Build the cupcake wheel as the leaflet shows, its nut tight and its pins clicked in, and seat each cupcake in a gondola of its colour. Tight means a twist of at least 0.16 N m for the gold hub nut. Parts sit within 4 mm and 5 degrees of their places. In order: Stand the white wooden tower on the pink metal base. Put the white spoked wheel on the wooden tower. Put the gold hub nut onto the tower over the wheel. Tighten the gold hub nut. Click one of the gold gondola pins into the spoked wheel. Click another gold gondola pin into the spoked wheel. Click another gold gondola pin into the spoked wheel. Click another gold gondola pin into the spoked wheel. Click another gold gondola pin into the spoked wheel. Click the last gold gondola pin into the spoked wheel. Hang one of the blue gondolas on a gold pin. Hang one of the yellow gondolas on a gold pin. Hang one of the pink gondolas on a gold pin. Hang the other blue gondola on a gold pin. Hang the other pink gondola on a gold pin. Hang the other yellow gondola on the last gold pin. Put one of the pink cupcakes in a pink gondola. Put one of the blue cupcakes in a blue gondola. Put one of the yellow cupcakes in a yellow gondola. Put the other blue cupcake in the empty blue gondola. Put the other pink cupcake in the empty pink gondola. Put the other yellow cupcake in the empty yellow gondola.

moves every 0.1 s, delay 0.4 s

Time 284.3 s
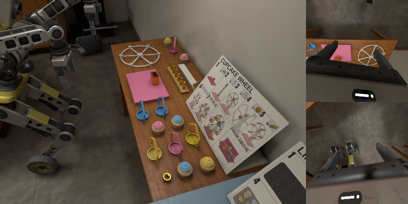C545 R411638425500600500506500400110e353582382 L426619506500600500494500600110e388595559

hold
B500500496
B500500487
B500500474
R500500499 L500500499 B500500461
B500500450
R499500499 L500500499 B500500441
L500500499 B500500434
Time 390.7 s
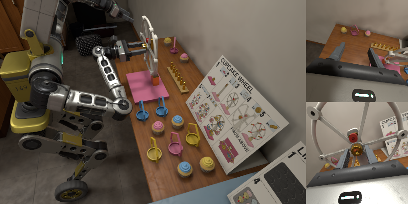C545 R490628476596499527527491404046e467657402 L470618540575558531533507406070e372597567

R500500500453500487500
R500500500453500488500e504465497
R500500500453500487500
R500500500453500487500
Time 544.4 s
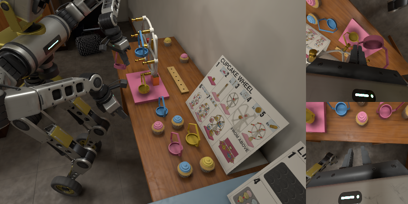C545 R470656390539590517550495414024e409581326 L470641455531595502440518578002e455566520

L516501471509511492500
L516501475509510493500
L516501480507508495500
L515501486505506496500
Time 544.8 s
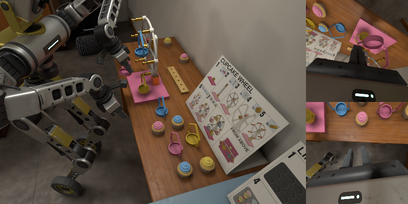C545 R470656390539590517550495414024e409581326 L477642439546588512460509591002e459564499

L512501493
L508501498501501499500
L505501500
hold
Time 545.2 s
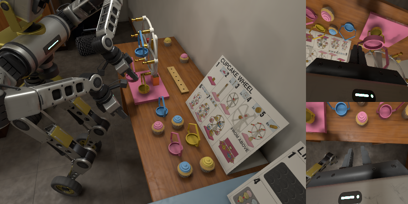C545 R470656390539590517550495414024e409581326 L484643430554583515472501596002e459566487

hold
L500499500
hold
hold
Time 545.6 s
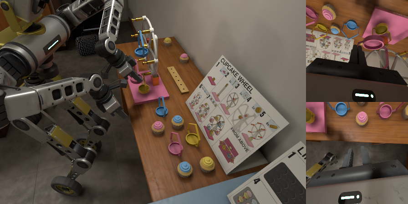C545 R470656390539590517550495414024e409581326 L487643430555582515473500596002e459566486

L500500500
hold
L501500500
L506500502500500499500e499498500
L512500504501500498500
L516500505
L518501505
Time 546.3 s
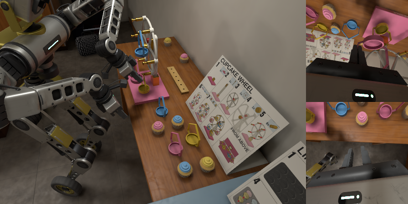C545 R470656390539590517550495414024e409581326 L487643429555582515473500596002e459566486

L516503505
L511505503500501499500
L505506501
L501507500500500500500
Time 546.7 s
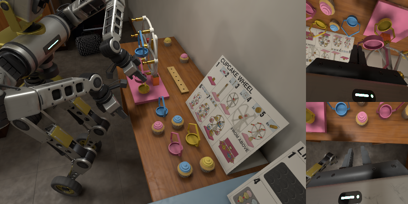C545 R470656390539590517550495414024e409581326 L493643432557581516473500596002e460567488

L500506500
L500505500
hold
hold
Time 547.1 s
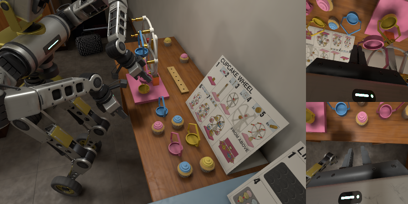C545 R470656390539590517550495414024e409581326 L496646432557581516474500596002e461569488

hold
L500500500500500500522
hold
hold
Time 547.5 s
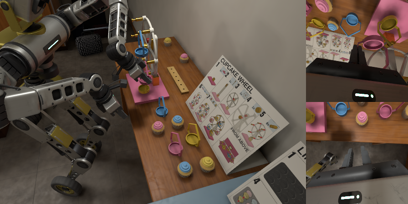C545 R470656390539590517550495414024e409581326 L496647432557581516474500596002e461569488

hold
L498498500
L495494499
L492489498
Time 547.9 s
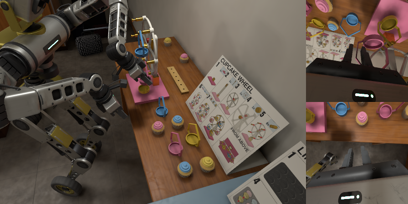C545 R470656390539590517550495414024e409581326 L496647432557581516474500596024e461569488

L490484497
L488482498
L486483501500502501500
L484482508498505503500
L480480517497507505500
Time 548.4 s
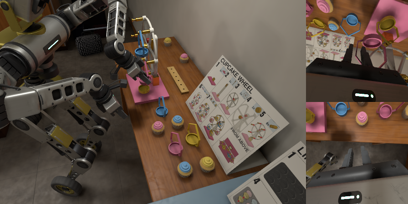C545 R470656390539590517550495414024e409581326 L494643432557581516474500596024e460567488

L476477525496510507500
L473476530496513508500e485490557
R499501499500501501500 L473475533496514509500
R496502498501503503500 L474475534495515509500
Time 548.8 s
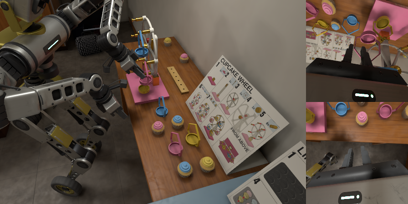C545 R470656390539590517550495414024e409581326 L487635434555582511479501598024e457561497

R493502496503505505500 L477475534495515509500
R490500493504507507500 L480475534496515509500
R487497488504509509500 L483475533496515510500
R484493484505511511500 L484475533495514510500
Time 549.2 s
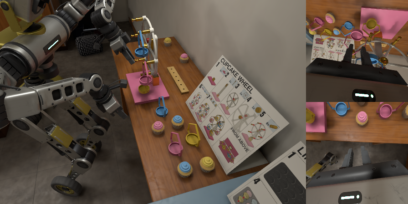C545 R470656390538591517549496413024e408581326 L475624447546589495498506600024e449560524

R482488483505511511500 L486476531496513509500
R483485483504509509500 L489479527497512507500
R485485484504507508500 L492483523497510506500
R488486486503506506500 L494487518498508506500
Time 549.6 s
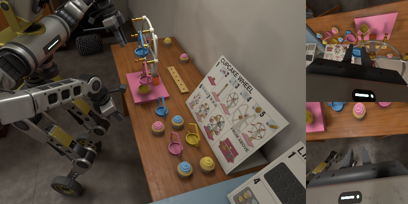C545 R464655385528594519536509407024e402582323 L466612464528593478521517596024e439570547

R491489489502505504500 L495490513498506504500
R495493493501503503500 L497494508499503502500
R497496496 L499497505500501501500
R499499498500500501500 L500499501500501501500
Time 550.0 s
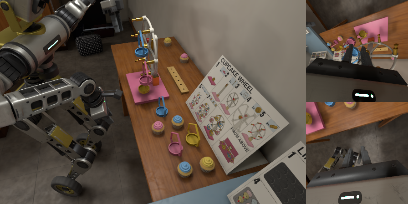C545 R457648378519596522523518404024e393584319 L462604474515594470534524591024e433578555

R500500500
L500500500
hold
B500500502
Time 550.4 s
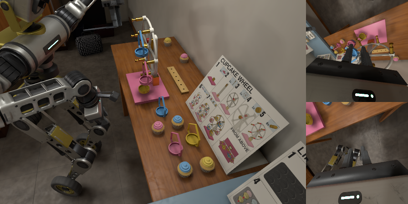C545 R455646376517596523519519404024e390584318 L461602477512594468537526589024e432579557

B498500511
B496500523
B494500534
L500500501 B492500545
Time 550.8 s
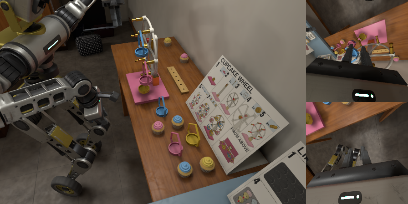C545 R455646376517596523520520404024e391584318 L461602477512594468537526589024e431579557

R501500501 B490499554
B489499562
B488499568
B488499572
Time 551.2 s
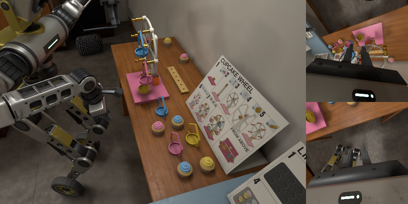C545 R459646383515596524527520406024e401584321 L456602484514594469530526592024e417579563

L499500501 B487499575
B487499575
B487499574
B488500570
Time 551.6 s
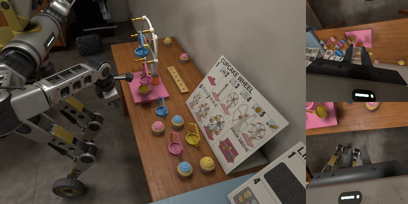C545 R464646402509596526545520413024e421584330 L441602501520594472511526596024e387579570

B489500565
B490499558
L501500499 B491499550
Le499496498 B493500540
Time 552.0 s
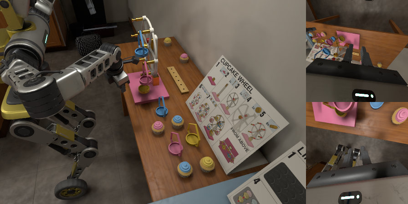C545 R465646428502596528566519427024e440584345 L418602517527594478486526596024e352579571

B495500530
B497500518
R500500499
L501500499
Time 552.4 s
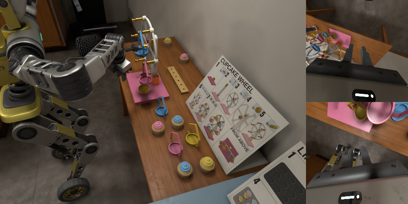C545 R463646442498596528576519438024e451584358 L403602523529594483472526593024e328579566

R501500499
hold
hold
R501501499500500500503
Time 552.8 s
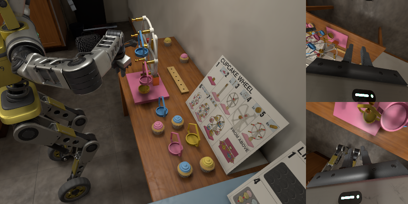C545 R462646446497596528579519441024e453584360 L399602525530594484468526591024e323578565

R505504494502502498500
R510507487503504496500
R518511479505506494500e486524475
R525515474506509492500
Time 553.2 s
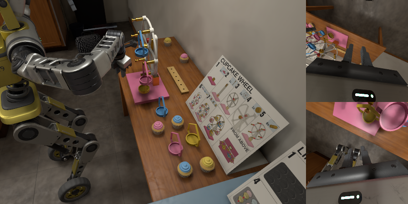C545 R462646446497596528579519441027e453584360 L399602525530594484468526591024e324578565

R530517474506512491500
R532516478506514491500
R533514483505516492500
R533513486503517492500
